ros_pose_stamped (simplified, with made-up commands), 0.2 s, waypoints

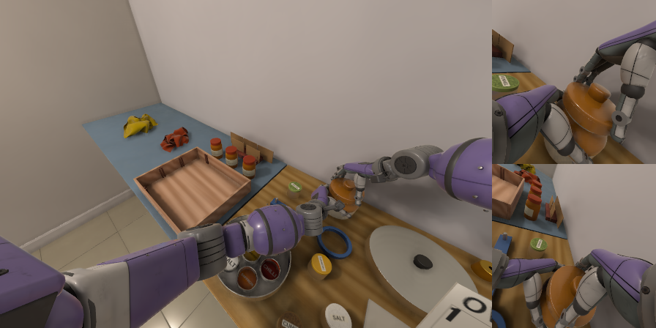R 633 -164 903, -2 -1 -100, 84 55 -2, 96, tips 15 -12 123, 22 104 125, 4 104 125, -13 100 122. L 631 -163 839, 39 -78 -49, -90 -44 -2, 96, tips 15 13 122, 21 -111 121, 4 -109 125, -12 -106 122. Base. Head 20 40. Camera 163 29 1330, 72 26 -64, 34 -94 0
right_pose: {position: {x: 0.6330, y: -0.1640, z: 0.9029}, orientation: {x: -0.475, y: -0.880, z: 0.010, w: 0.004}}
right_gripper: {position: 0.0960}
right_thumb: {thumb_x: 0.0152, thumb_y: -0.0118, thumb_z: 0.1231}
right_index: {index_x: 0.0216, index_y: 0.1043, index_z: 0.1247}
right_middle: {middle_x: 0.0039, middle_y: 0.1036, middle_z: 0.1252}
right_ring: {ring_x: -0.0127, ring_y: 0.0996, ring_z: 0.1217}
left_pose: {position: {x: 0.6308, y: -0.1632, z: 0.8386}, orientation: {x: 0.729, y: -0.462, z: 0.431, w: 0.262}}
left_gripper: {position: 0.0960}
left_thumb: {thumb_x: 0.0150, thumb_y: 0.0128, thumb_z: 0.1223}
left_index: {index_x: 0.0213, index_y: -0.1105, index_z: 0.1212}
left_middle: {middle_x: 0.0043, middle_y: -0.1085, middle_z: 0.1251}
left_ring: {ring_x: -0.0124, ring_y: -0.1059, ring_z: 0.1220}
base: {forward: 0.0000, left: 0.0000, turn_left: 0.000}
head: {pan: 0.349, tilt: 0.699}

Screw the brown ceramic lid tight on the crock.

right_pose: {position: {x: 0.6333, y: -0.1647, z: 0.9004}, orientation: {x: -0.572, y: -0.820, z: 0.009, w: 0.005}}
right_gripper: {position: 0.0851}
right_thumb: {thumb_x: 0.0155, thumb_y: 0.0404, thumb_z: 0.1242}
right_index: {index_x: 0.0199, index_y: 0.0772, index_z: 0.1290}
right_middle: {middle_x: 0.0048, middle_y: 0.0853, middle_z: 0.1251}
right_ring: {ring_x: -0.0124, ring_y: 0.0924, ring_z: 0.1225}
left_pose: {position: {x: 0.6311, y: -0.1627, z: 0.8388}, orientation: {x: 0.731, y: -0.459, z: 0.429, w: 0.267}}
left_gripper: {position: 0.0921}
left_thumb: {thumb_x: 0.0143, thumb_y: -0.0192, thumb_z: 0.1243}
left_index: {index_x: 0.0197, index_y: -0.0754, index_z: 0.1272}
left_middle: {middle_x: 0.0055, middle_y: -0.0834, middle_z: 0.1268}
left_ring: {ring_x: -0.0117, ring_y: -0.0950, ring_z: 0.1240}
base: {forward: -0.0001, left: -0.0002, turn_left: 0.000}
